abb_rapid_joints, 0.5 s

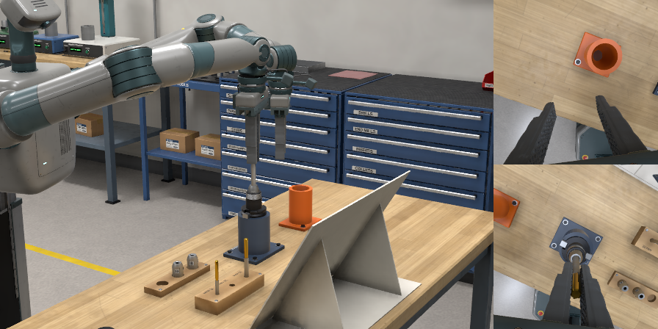R joints 112 8 -100 74 -68 89 -116, 651 23 248, 0 0 -100, 0 -100 0, 11. L joints 116 42 -116 91 -71 82 -127, 651 304 188, 0 0 -100, 18 -98 0, 58. Torso joints 713. Camera 1177 -1826 792, -27 92 -28, 96 28 -1
T_ROB_R: MoveAbsJ [111.8,8.1,-100.3,74.4,-67.7,89.1,-115.9], vmax, fine, tool0;
T_ROB_R: g_MoveTo 11.2;
T_ROB_L: MoveAbsJ [116.5,42.4,-116.4,90.9,-70.8,82.1,-127.0], vmax, fine, tool0;
T_ROB_L: g_MoveTo 57.8;
Set_torso [712.7];

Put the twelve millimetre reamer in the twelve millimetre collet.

T_ROB_R: MoveAbsJ [108.7,8.7,-101.5,77.0,-70.3,85.9,-114.3], vmax, fine, tool0;
T_ROB_R: g_MoveTo 0.3;
